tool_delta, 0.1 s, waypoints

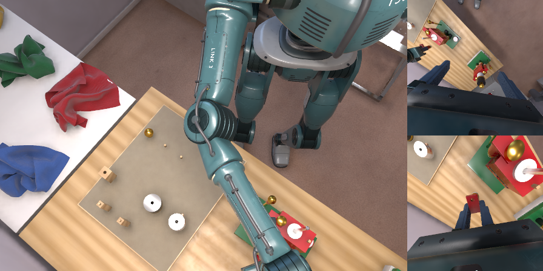R 129 768 -33, -1 100 1, 94 0 33, 21. L 450 452 26, 0 100 0, 99 0 -10, 110. Base. Camera 1767, 0 94 34, 100 0 0

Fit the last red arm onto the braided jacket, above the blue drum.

R468609478501499447490 L501499499 B500500500
